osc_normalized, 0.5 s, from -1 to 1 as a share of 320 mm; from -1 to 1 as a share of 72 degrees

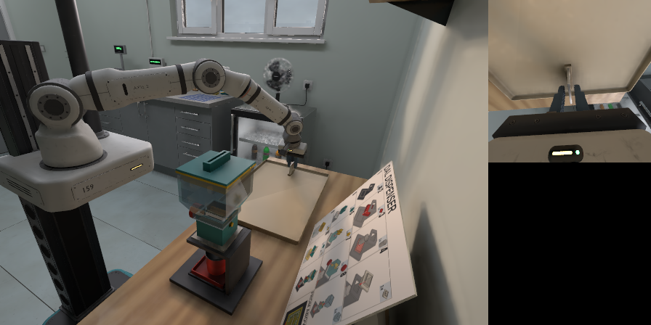R 529 637 867, 0 38 -93, -100 -1 0, 18. Base. Camera 791 -349 1322, -42 81 -42, 88 47 4

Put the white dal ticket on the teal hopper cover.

[0.000, 0.000, 0.000, 0.000, 0.000, 0.000, 1.00, 0.000, 0.000, 0.000]
